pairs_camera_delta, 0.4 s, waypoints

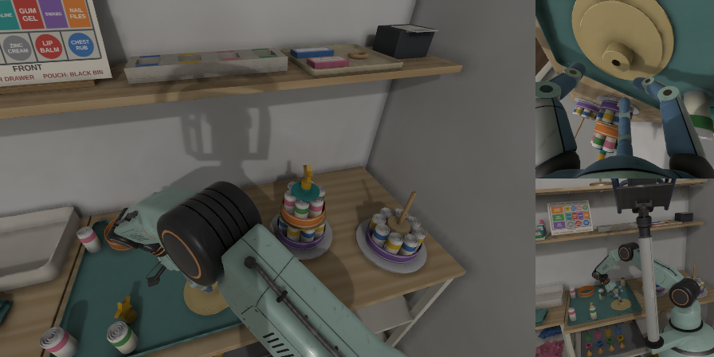R -180 256 728, 53 57 63, -26 -60 76, 59, tips 0 -68 147, 19 11 150, -20 12 149. Base. Camera 730, 0 -78 -63

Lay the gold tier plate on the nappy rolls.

position x=-1 y=+25 z=+20 rotation rx=+0.4 ry=+0.0 rz=+0.0 grip=-10 thumb thumb_x=+0 thumb_y=+0 thumb_z=+0 index index_x=-8 index_y=-5 index_z=-2 middle middle_x=+7 middle_y=-3 middle_z=-1 | base forward=+0 left=+0 turn_left=+0.0
